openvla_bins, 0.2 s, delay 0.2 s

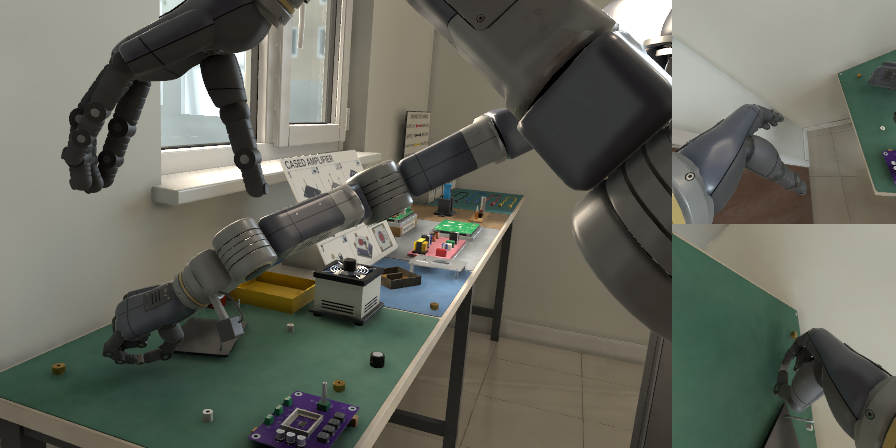R -282 197 805, -30 76 57, -91 -5 -42, 1, tips 18 35 106, 18 57 108, 6 44 67, -10 41 60, -22 41 54. L -119 -35 422, -5 98 21, 100 6 -1, 96, tips 15 12 123, 21 -106 124, 4 -106 125, -13 -107 122, -28 -104 102. Base. Camera 386, 5 -98 -21

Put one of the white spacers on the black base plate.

128 129 129 153 122 137 0 128 128 128 128 128 128 128 128 128 128 128 128 128 128 128 128 128 128 128 128 128 255 128 128 128 128 128 128 128 128 128 128 128 128 128 128 128 128 128 128
